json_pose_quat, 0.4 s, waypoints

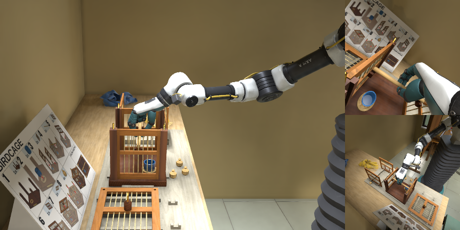R 487 -626 159, 17 -7 -98, 85 -49 18, 7, tips 16 36 124, 23 58 125, 7 58 124, -10 43 56, -22 41 51. Base. Camera 1011 296 621, -55 -76 -34, -82 57 5
{"arm": {"position": [0.487, -0.626, 0.159], "rotation": [0.070, 0.862, 0.499, 0.055], "gripper": 0.007, "thumb": [0.016, 0.036, 0.124], "index": [0.023, 0.058, 0.125], "middle": [0.007, 0.058, 0.124], "ring": [-0.010, 0.043, 0.056], "little": [-0.022, 0.041, 0.051]}, "base": [0.000, 0.000, 0.000]}

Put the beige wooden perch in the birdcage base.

{"arm": {"position": [0.487, -0.627, 0.152], "rotation": [0.072, 0.862, 0.500, 0.050], "gripper": 0.000, "thumb": [0.017, 0.049, 0.120], "index": [0.022, 0.051, 0.122], "middle": [0.006, 0.052, 0.121]}}
